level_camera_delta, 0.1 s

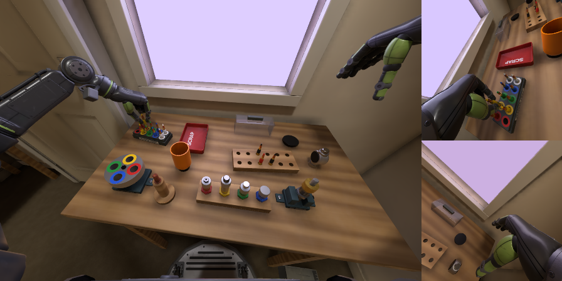R 359 147 337, 0 100 0, 0 0 100, 96, tips 15 -12 123, 21 106 124, 4 106 125, -13 107 122, -28 104 102. L -260 335 438, 2 100 1, -86 2 -50, 0, tips 15 -35 125, 16 -57 126, 7 -44 69, -10 -41 61, -22 -40 55. Camera 411, 0 72 70, 100 0 0

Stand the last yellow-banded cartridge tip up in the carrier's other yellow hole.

R500500500500500500500 L500504501500500500501t500493498i501507498m500500500r500500500l500500500
